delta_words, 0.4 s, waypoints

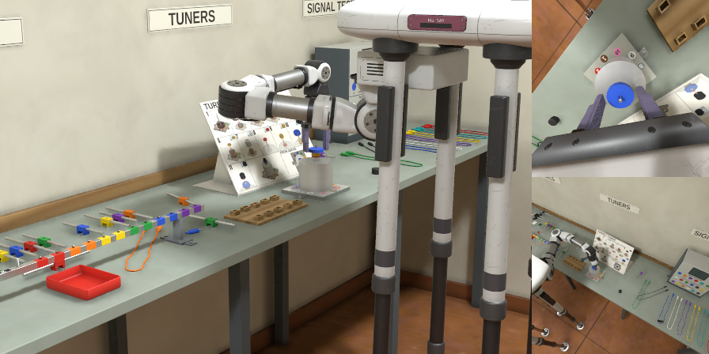R 144 521 2431, 0 100 0, -92 0 -40, 56. Base. Camera 659, 0 24 97, 100 1 0

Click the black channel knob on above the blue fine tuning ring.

R right 3 up 19 away 2 open 1
